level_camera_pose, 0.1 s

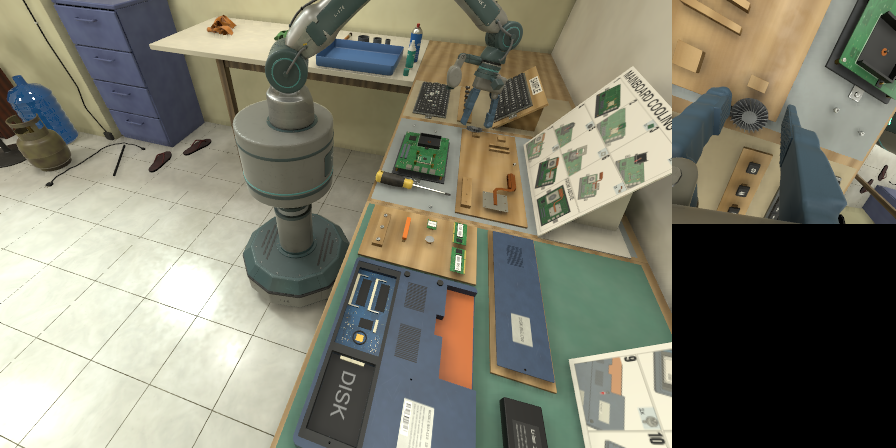R 442 498 968, -18 96 -19, -97 -15 17, 62. Base. Camera 1360, 1 72 70, 100 -2 0
R610624492482596481403485517062 B500500500

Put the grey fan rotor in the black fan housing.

R614625496479597485407485532062
